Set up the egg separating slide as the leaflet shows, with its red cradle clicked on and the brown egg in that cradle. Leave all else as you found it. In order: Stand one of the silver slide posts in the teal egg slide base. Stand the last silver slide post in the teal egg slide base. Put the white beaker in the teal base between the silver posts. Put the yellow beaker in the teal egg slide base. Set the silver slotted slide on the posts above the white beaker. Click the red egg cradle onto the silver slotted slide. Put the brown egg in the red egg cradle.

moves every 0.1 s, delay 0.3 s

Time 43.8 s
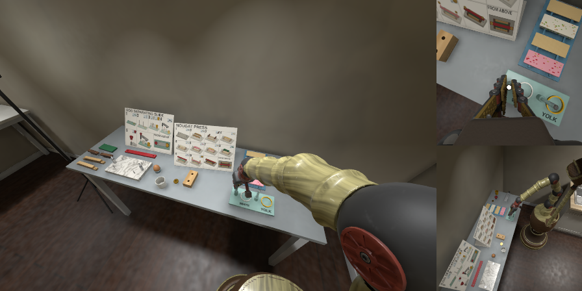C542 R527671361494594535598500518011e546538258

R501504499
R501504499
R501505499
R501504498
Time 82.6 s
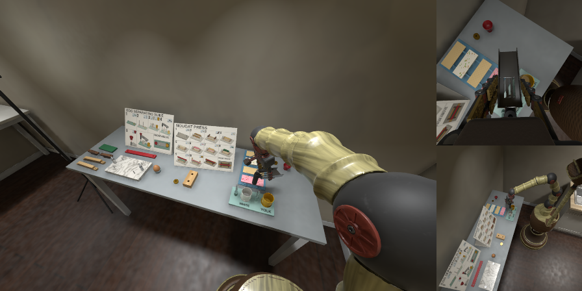C542 R563650365530595511535500406051e548540264

R477504498500521501500
R479506498500521501500
R485506498500516500500
R492504498500511500500
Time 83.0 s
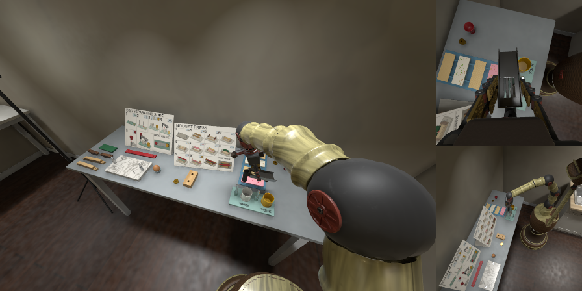C542 R550650364533594499497500400051e544543271

R497501498
hold
hold
hold
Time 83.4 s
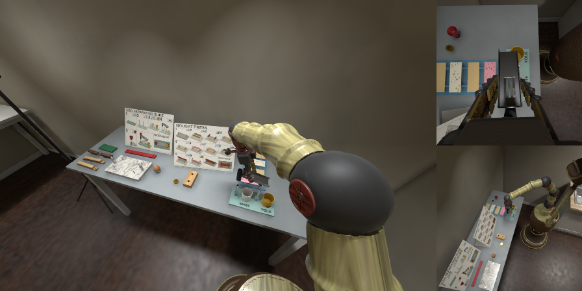C542 R543653364532594491474500403051e542545276

R500498499501501500500
hold
R501498498500500500500
hold
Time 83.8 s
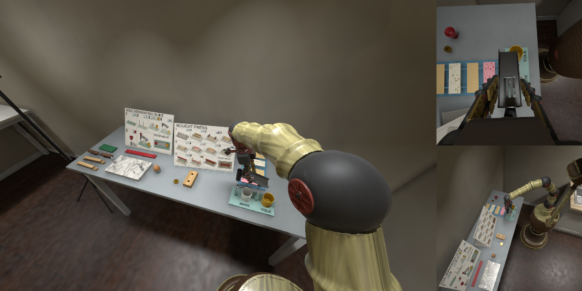C542 R543653364531595491472500404051e542545276

hold
R500498496
R499499491
R498500485
